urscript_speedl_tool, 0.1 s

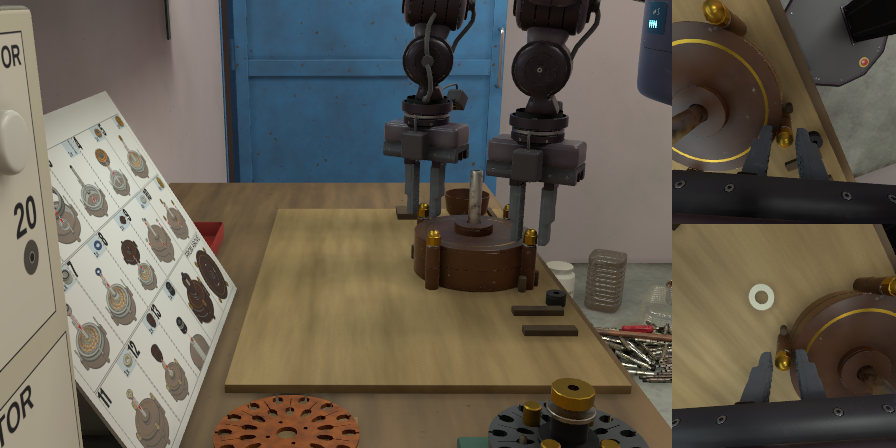R 126 288 1018, 0 100 0, 85 0 -53, 24. L 248 288 894, 0 100 0, 85 0 -52, 24. Base. Camera 1214, 0 29 96, 100 0 0

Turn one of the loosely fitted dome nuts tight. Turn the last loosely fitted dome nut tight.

speedl(in_tool([0.000, 0.000, 0.000, -0.01, -0.03, -1.98]), a=5) # right
rq_move(199) # right
speedl(in_tool([0.002, -0.003, -0.005, -0.02, 0.01, -1.94]), a=5) # left
rq_move(198) # left
set_base([0.000, 0.000, 0.00])
